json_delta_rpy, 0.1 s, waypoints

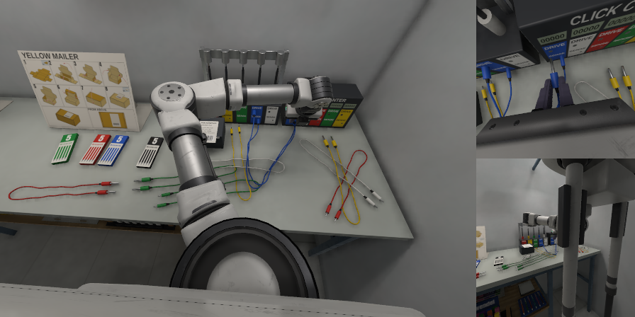R 785 -181 103, 50 -1 -87, 0 -100 1, 13. Base. Head 4 54. Camera 243 4 579, 59 4 -81, 6 -100 0

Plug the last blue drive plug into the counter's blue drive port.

{"arm": {"position": {"x": 8.3, "y": -0.8, "z": -16.7}, "rotation": {"roll": -0.1, "pitch": -0.2, "yaw": -0.1}, "grip": 0.00}, "base": {"forward": -0.2, "left": 0.0, "turn_left": 0.0}, "head": {"pan": -0.2, "tilt": -0.1}}
